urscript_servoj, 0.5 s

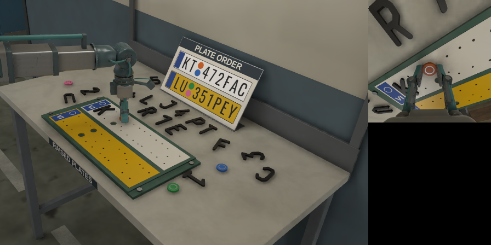R joints 16 87 103 94 0 -87 14, 681 -179 20, 0 0 -100, -50 -87 0, 33. Torso joints 663. Camera -6 -1157 710, 61 60 -51, 73 -68 7
servoj([0.2764, 1.5178, 0.103, 0.094, -0.0007, -1.5190, 0.2489])
rq_move(168)
set_torso([0.663])

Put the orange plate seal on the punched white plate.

servoj([0.2765, 1.5164, 0.103, 0.094, -0.0006, -1.5171, 0.2489])
rq_move(128)
